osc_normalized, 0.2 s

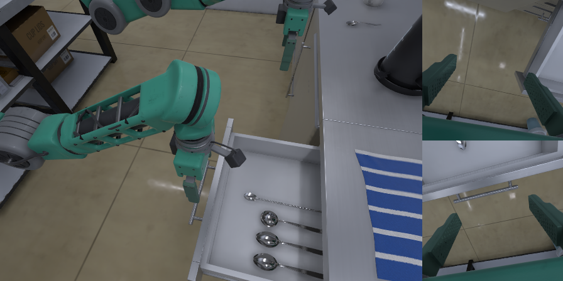R 440 -183 208, 0 0 -100, 0 -100 0, 104. L 597 217 259, 0 0 -100, 0 -100 0, 104. Base. Camera 532 -410 685, -15 55 -82, 98 22 -3

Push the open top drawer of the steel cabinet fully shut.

[-0.018, 0.015, -0.025, -0.008, -0.018, 0.014, -1.00, 0.000, 0.000, 0.000, 0.000, 0.000, 0.000, -1.00, 0.000, 0.000, 0.000]
